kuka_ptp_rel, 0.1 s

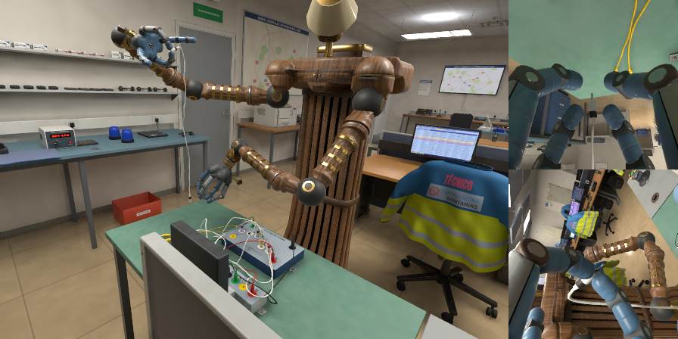R joints 55 88 -57 70 158 -99 146, 666 -295 768, -25 95 -19, -40 -28 -88, 4, tips 0 -11 163, 116 0 176, 0 12 163, -116 0 177. L joints 0 43 -82 106 12 -92 19, 535 -277 152, 52 -25 -81, -22 88 -42, 41, tips 0 31 179, 31 0 179, 0 -31 179, -31 0 179. Torso joints 398. Base. Camera 1219 665 661, -70 -65 -30, -69 72 5

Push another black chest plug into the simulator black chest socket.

R: GRIP(0.0)
L: PTP_REL {A1 -0.99, A2 0.80, A3 1.45, A4 -2.20, A5 1.37, A6 0.96, A7 -0.80}
L: GRIP(41.3)
